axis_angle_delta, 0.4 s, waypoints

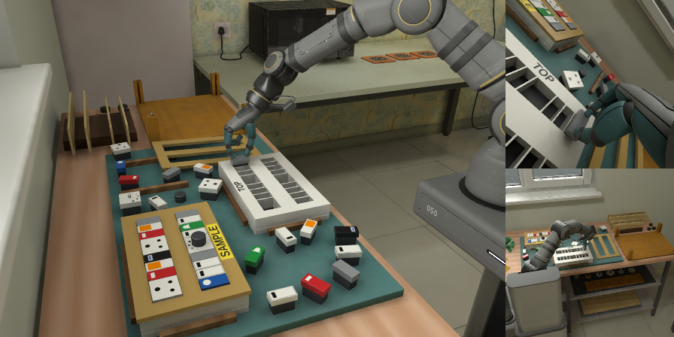R 456 -376 886, 0 0 -100, 100 -3 0, 11, tips 13 23 104, 13 56 105, 5 37 63. Base. Camera 755 488 1321, -32 -83 -46, -93 36 0

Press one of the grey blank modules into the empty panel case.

position: 0.0 0.0 -0.5; rotation: -0.51 -0.81 0.29 0.1; gripper: 0.0; thumb: 0.1 1.0 -0.3; index: 0.1 -1.0 -0.3; middle: 0.0 0.0 -0.3
base: 0.0 0.0 0.0
